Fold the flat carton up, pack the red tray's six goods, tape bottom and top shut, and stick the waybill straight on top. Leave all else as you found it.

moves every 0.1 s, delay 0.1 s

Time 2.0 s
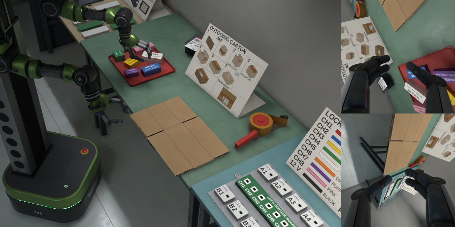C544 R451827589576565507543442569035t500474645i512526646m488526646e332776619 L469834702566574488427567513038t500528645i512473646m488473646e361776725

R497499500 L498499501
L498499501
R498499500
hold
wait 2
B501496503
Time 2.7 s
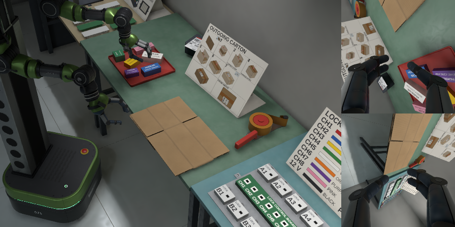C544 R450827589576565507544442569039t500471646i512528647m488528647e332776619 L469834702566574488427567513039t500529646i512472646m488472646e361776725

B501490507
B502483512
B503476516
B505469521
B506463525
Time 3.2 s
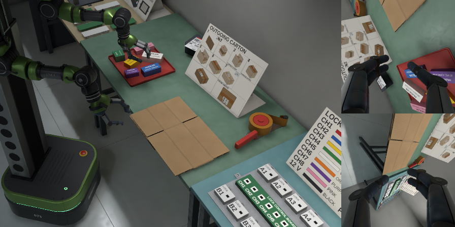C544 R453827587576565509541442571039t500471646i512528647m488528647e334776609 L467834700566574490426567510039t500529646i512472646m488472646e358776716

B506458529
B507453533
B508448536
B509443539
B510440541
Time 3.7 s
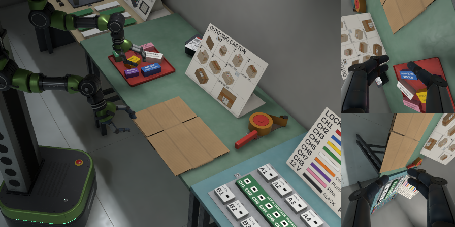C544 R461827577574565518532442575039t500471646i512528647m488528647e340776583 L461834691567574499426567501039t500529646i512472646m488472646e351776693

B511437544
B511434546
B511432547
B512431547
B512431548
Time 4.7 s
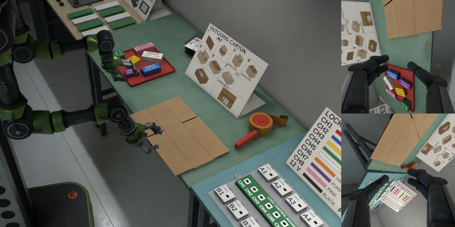C544 R491827554563565543505442581039t500471646i512528647m488528647e375776520 L452834662563574522430567476039t500529646i512472646m488472646e347776627

B509442540
B509447537
B508451534
B507456531
B506462527
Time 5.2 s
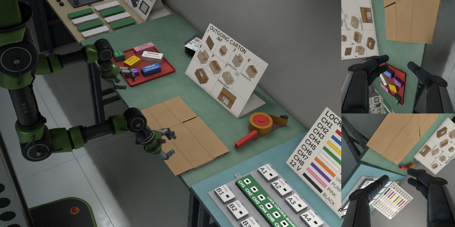C544 R505827549556565551493442581039t500471646i512528647m488528647e394776499 L452834650560574530434567466039t500529646i512472646m488472646e352776601

B505468522
B503474517
B502481513
B502488509
B501494504
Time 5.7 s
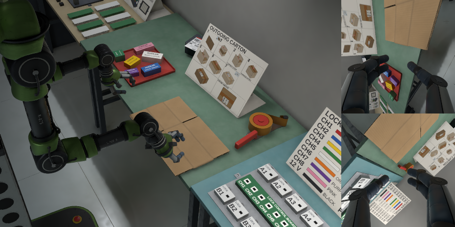C544 R512827547553565555487442580039t500471646i512528647m488528647e403776491 L452834644557574534436567462039t500529646i512472646m488472646e355776590

hold
hold
hold
hold
hold
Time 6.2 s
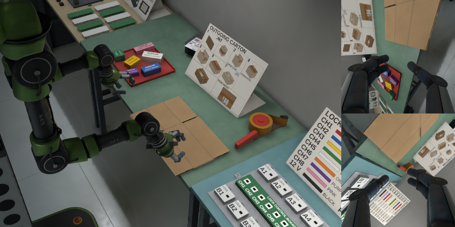C544 R512827547553565555487442580039t500471646i512528647m488528647e404776491 L451834644557574534436567461039t500529646i512472646m488472646e355776590

hold
R499503499e500503500 L499503499e501503500
R499509500e500510500 L499510500e500510500
R499519500e500519500 L499519500e501519500
R499527500e501525500 L499527500e501525500
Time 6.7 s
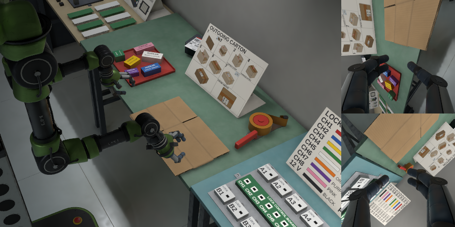C544 R512829547553565555487442580039t500471646i512528647m488528647e404778491 L452836644557574534436567461039t500529646i512472646m488472646e355778590

R499532500e501527500 L499532500e501527500
R499530499e501527500 L499530499e501527500
R499528499e500527500 L499528499e500527500
R499526499e500527500 L499526499e500527500
R499526500e501527500 L499526500e501527500
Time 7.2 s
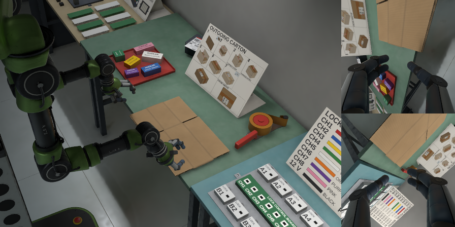C544 R512841547553565555487442580039t500471646i512528647m488528647e404789491 L452848644557574534436567461039t500529646i512472646m488472646e355789590

R499524500e501527500 L499524500e501527500
R499518500e500525500 L500518500e500525500
hold
hold
L499500499
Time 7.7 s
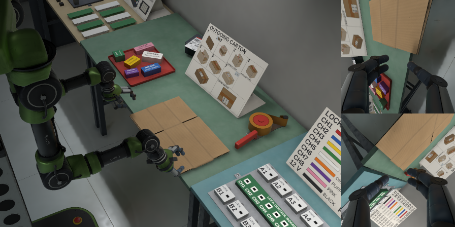C544 R512849547553565555487442580039t500471646i512528647m488528647e404798491 L452856644557574534436567461039t500529646i512472646m488472646e355798590

hold
hold
hold
R499509499 L499500500
R497519499 L498500501
R495527499500501500500
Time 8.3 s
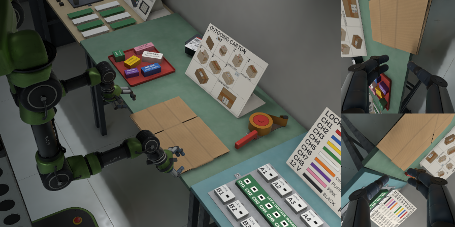C544 R512851547553565555487442580039t500471646i512528647m488528647e404798491 L451856644557574534436567461039t500529646i512472646m488472646e355798590

R495528500 L497500501
R496521500
hold
L499500500
hold
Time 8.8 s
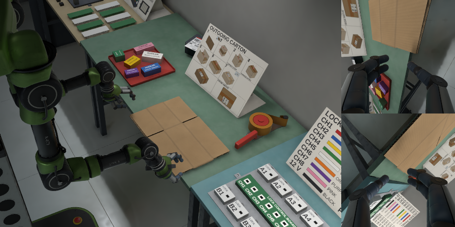C544 R511859547553565555488442580039t500471646i512528647m488528647e404798491 L451857644557574534436567461039t500529646i512472646m488472646e355798590

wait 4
R500500500 L500499500
hold
hold
hold
R500506503 L503508503
R500514506 L506517506
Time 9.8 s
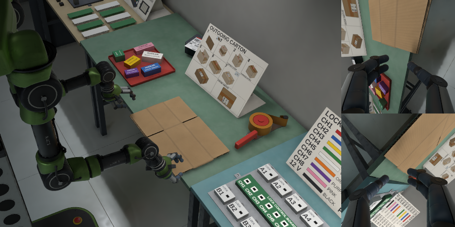C544 R511860547553565555488442581039t500471646i512528647m488528647e404798491 L451857645557574534436567461039t500529646i512472646m488472646e355798590

R500520509 L509524508
R501522510 L511526509
R501522510 L511526509
R500521510 L510524508
R498515509 L507518503
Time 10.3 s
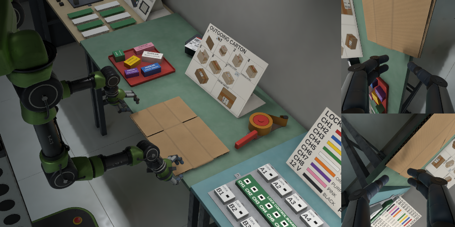C544 R511869552553565555488442581039t500471646i512528647m488528647e408798493 L456868648557574534436567461039t500529646i512472646m488472646e362797593

R496508509 L506510499
R495503509 L504504495
R495500509 L504501494
R496494507
R497488504
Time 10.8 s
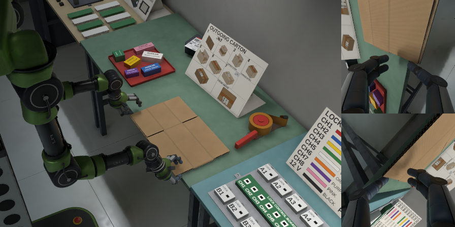C544 R510870555553565555488442581042t500468646i512528647m488528647e409798494 L458870647557574535436567462039t500529646i512472646m488472646e363797594

R497484503
R498481503t500505499 Lt500501500
R497478504t500506499
R496475506t500508499
R495473507t500509498
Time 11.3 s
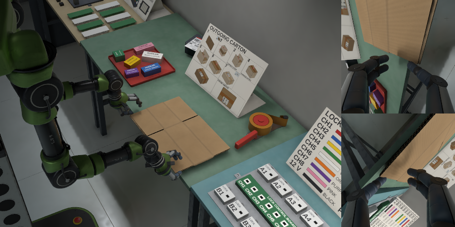C544 R510863556553565554488443581045t500466646i512528647m488528647e408798493 L458870647557574535436567462039t500528645i512472646m488472646e363797594

R494471509t500510498
R491465514t500511498 L501500497t500502500
R488459519t500513498 L502500496498500498500
R485456523t500515498 L503500493495498496500
R485456524t500515498 L504500491490495493500
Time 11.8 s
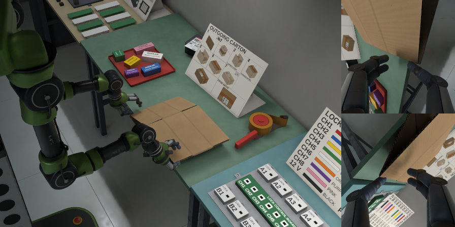C544 R507848560554565554488443581042t500469645i512528647m488528647e406798492 L458870647557574534437567461039t500529645i512472646m488472646e363797594

R485461523t500512498 L505500489483491489500
R486466522 L507501487478488485500
R486472520t500505499 L508501485475486483500t500502501
R488475519t500501500 L508502484474485483500
R488478518t500499500 L507502484473484483500
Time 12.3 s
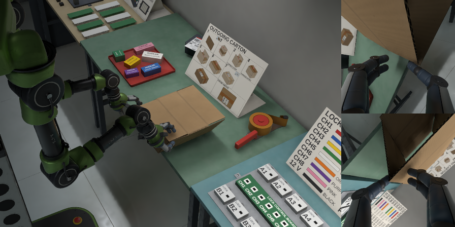C544 R502835569553565554488442581032t500479644i512528647m488528647e408798494 L461871642566571524457562434040t500530646i512472646m488472646e362797594

R487481520t500498501 L506503484473485483500
R484487524t500497501 L504504485474485482500
R482492528t500496501 L503505487474485482500
R479499532t500496500 L501505491475485483500
R477505535t500497500 L500505493476486484500t500501500
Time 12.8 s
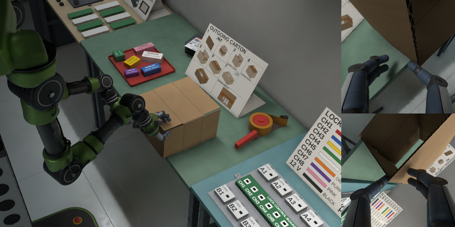C544 R496830579553565554488442581038t500473645i512528647m488528647e410797497 L463873636578561514486539409040t500530646i512472646m488472646e361798594

R475511538t500498500 L498504497481489487500t500500499
R474516540 L496503500486492490500
R474522541 L493501500
R475525538 L488499498
R480521529 L483498495t500501501
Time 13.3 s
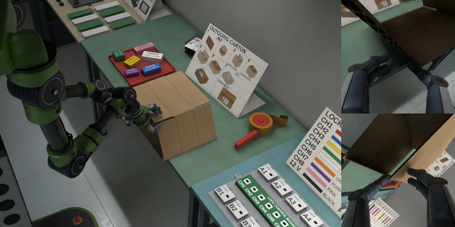C544 R486837596554565554488442581040t500470645i512528647m488528647e413797504 L461874636584553512500521402039t500529645i512472646m488472646e360798594

R488513516 L479496493
R500498497 L478491490
R512484479 L480487486
R523475461 L486485483503499498500t500499500
R531472448 L493485481506499495500
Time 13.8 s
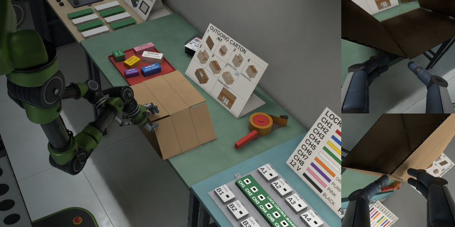C544 R487836595553565555488442581040t500471645i512528647m488528647e413797503 L453871632584553512501522402040t500530646i512472646m488472646e353798587

R536477438 L500487479510499492500
R537483433 L505489478513499490500
R532492432 L507490478515499489500
R524499433 L508490478515499488500
R512507437 L509491479516499488500
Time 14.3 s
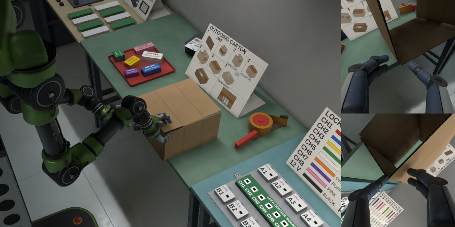C544 R500830568552565555488442580040t500471645i512528647m488528647e407798493 L455866624590538521506538408040t500529646i512472646m488472646e344797581

R502513442500501498500 L509491478516499488500
R496524457503506491500 L509491478516499488500
R494535473506511482500 L508491478515499488500
R493544488509516475500 L509491479515499488500
R493548497511519470500 L509491479515499488500
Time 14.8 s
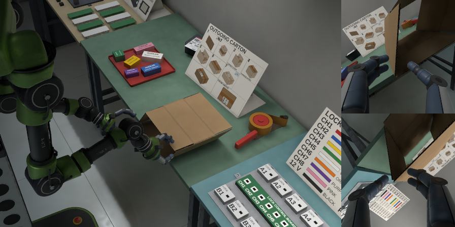C544 R501840552567553552487440579040t500471645i512528647m488528647e394796482 L459861615594517529516555418040t500529646i512472646m488472646e339796582

R492550502512519468500 L509491480515499489500
R492548504512518468500 L508492481515499489500
R493534505509512477500 L506495486511499492500
R495518504506506487500
L501499497
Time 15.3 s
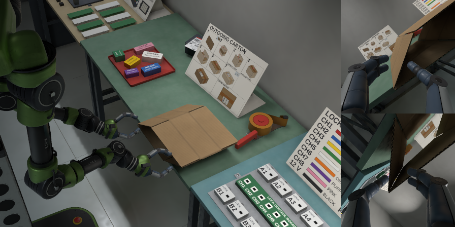C544 R499856552590518539480436574040t500471645i512528647m488528647e399797482 L463858609595499532525566429040t500529646i512472646m488472646e338796586

hold
hold
hold
R502505498504504504500 L503503497506500503500
R504510496508507509500 L507507495512501506500
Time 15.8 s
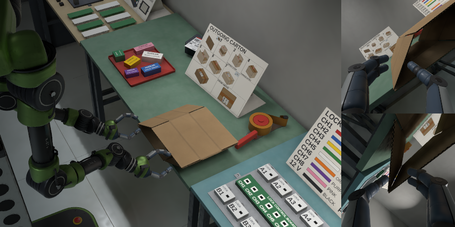C544 R499857552591517538481435573040t500471645i512528647m488528647e399797482 L463859608595498532525567430040t500529646i512472646m488472646e339796586

R505514494512510513500 L510510493517501508500
R505515493512511514500 L511510493517501507500
R503511495509508510500 L507507495513500505500
hold
hold
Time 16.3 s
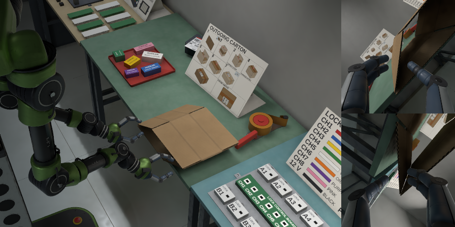C544 R501862550592525530500424565040t500471645i512528647m488528647e400797485 L466862606595500531518581445040t500529646i512472646m488472646e341797588

hold
hold
hold
R504499502t500505500i500495500m500495500 L504499502t500494500i500504501m500504501
R508499505 L508499505
R512499507i500495500m500495500 L512499507t500494499i500504500m500504500
